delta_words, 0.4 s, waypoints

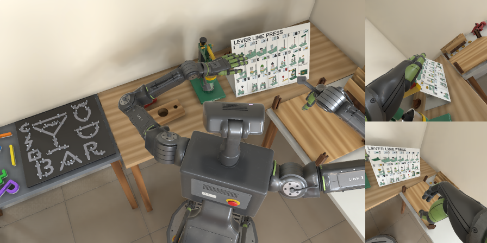R 440 947 709, -20 97 16, 61 -1 79, 30, tips 15 24 124, 24 70 125, 7 69 125, -10 41 66, -22 39 60. L 182 1074 963, 45 86 23, -79 50 -34, 29, tips 54 -104 74, 27 -143 97, 4 -153 102, -18 -145 98, -40 -123 85. Base. Camera 1309, -2 83 56, 100 3 0

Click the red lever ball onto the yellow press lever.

R away 1 tipaway 0 close 1t500499500i500500500m500500500r500500500l500500500 L right 1 down 19 away 1 tipnear 1 tipright 1 open 1t499500500i500500500m500500500r500500501l501500500
